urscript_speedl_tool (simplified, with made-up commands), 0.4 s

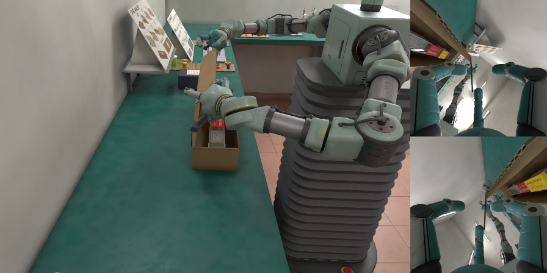R 17 370 1365, -44 20 -87, 85 39 -35, 56, tips 0 -36 137, 30 17 136, -32 20 137. L 0 369 876, -38 20 90, -88 -39 -28, 54, tips 0 36 137, 29 -15 136, -31 -18 137. Base. Camera 1436, 1 50 86, 100 -2 0

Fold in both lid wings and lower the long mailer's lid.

right: speedl(in_tool([0.021, -0.033, -0.058, -0.14, 0.13, 0.35]), a=5)
right: rq_move(156)
right: set_thumb([0.000, 0.000, 0.000])
right: set_index([0.000, 0.000, 0.000])
right: set_middle([0.002, -0.003, 0.000])
left: speedl(in_tool([0.021, 0.033, -0.056, 0.11, 0.12, -0.33]), a=5)
left: rq_move(156)
left: set_thumb([0.000, 0.000, 0.000])
left: set_index([0.000, 0.000, 0.000])
left: set_middle([0.000, 0.000, 0.000])
set_base([0.000, 0.000, 0.000])
